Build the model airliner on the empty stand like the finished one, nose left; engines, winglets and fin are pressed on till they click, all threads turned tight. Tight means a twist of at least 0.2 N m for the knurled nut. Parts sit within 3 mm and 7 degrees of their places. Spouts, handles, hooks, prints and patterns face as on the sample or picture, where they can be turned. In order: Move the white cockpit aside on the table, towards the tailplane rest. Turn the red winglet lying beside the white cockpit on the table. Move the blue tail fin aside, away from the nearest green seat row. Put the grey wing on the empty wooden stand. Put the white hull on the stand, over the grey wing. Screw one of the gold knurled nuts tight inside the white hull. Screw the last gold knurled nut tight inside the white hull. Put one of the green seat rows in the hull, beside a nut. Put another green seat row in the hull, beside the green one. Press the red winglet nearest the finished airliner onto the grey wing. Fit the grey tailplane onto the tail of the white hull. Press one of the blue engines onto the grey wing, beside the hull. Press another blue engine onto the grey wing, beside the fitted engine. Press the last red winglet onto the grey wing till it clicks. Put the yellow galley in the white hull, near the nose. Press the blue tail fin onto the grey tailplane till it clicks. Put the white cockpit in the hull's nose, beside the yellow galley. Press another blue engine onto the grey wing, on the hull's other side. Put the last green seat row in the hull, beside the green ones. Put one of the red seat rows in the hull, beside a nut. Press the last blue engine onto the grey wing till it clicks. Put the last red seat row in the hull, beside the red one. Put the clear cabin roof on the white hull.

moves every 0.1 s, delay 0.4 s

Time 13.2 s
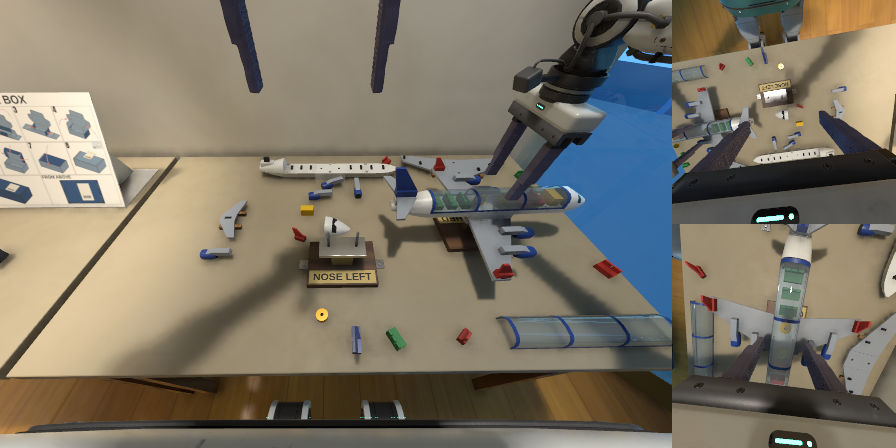C549 R583581345500600500496500600073e607511274 L488527323500600500400500501128e433479276 E500549

R501518500
R500520500
R500521500
R500520500
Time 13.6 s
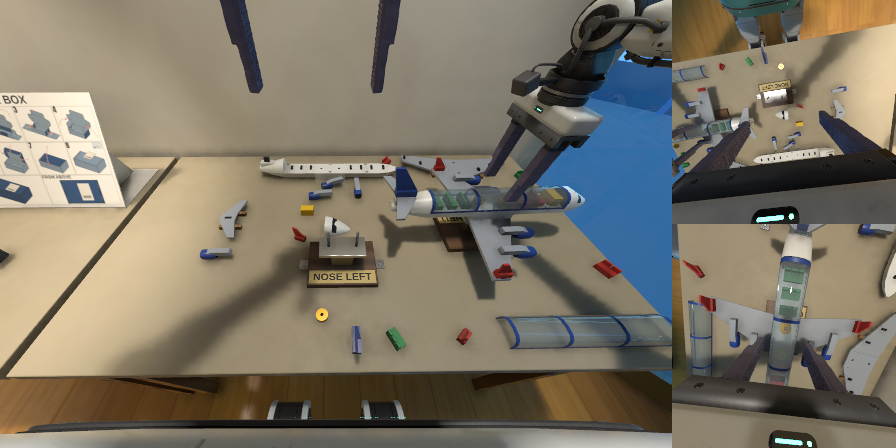C549 R583584345500600500496500600073e607512274 L488527323500600500400500501128e433479276 E500549

R500518500
R500516500
R500512499
R500508500
